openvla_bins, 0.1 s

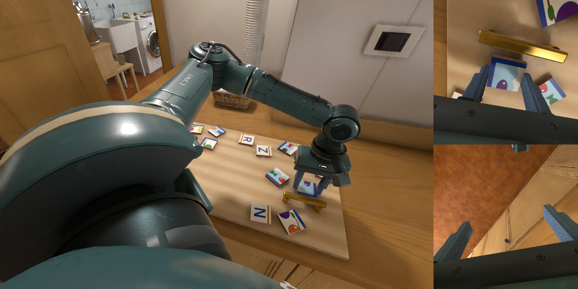R 371 241 -55, 0 75 66, -50 -57 65, 110. L 248 115 521, -1 76 65, -95 -21 23, 49. Base. Head 60 41. Camera 1369, 0 -75 -66

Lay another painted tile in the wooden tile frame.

128 128 128 128 128 128 255 123 120 124 128 131 130 97 128 128 128 128 128
